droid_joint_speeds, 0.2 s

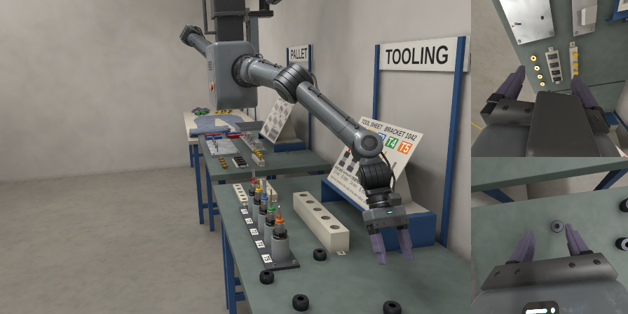R joints 75 85 -128 52 -32 0 -20, 231 -911 958, 2 -50 -86, -100 -4 0, 61. L joints 45 143 -74 131 -56 16 154, 100 581 1164, 0 0 -100, 91 -41 0, 94. Torso joints 563. Base. Camera -278 -1667 1446, 16 96 -25, 98 -18 -5

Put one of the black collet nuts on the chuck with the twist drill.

[-1.06, -0.06, 0.31, -0.11, 1.02, -0.05, -0.07, 0.35, 0.00, -0.01, -0.02, 0.00, 0.01, -0.02, 0.00, 0.00, 0.006, 0.000, 0.000, 0.00]
